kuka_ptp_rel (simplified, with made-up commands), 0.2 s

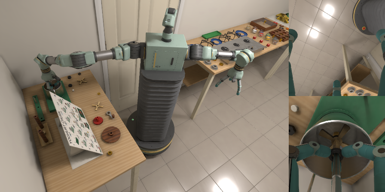R joints 99 61 107 52 45 87 103, 132 -813 114, 0 0 -100, 53 -85 0, 21, tips 0 -20 131, 16 9 132, -16 8 132. L joints 134 97 -102 133 -138 156 -115, 241 440 286, 1 0 -100, 0 -100 0, 142, tips 0 82 147, 71 -41 147, -71 -41 147. Torso joints 430. Base. Camera 1122 -224 1113, -68 7 -73, 3 100 7

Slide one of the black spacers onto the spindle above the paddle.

R: PTP_REL {A1 -0.49, A2 -0.07, A3 0.59, A4 0.14, A5 0.27, A6 -0.41, A7 0.10}
R: GRIP(6.6)
